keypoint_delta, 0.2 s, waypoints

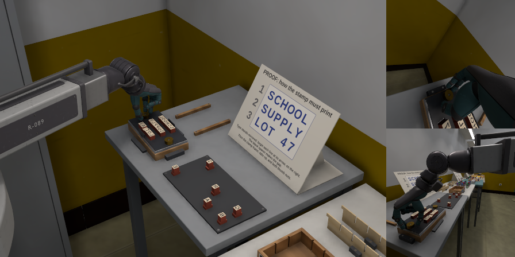R -187 910 1438, 0 100 -2, 40 1 92, 32, tips 15 24 122, 24 71 123, 6 71 122, -9 32 79, -18 32 70. Base. Camera 963, -2 56 83, 100 4 0

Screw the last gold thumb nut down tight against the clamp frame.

R501499498524501495472500512t500500500m500501500r500500499l500500501 B500500500
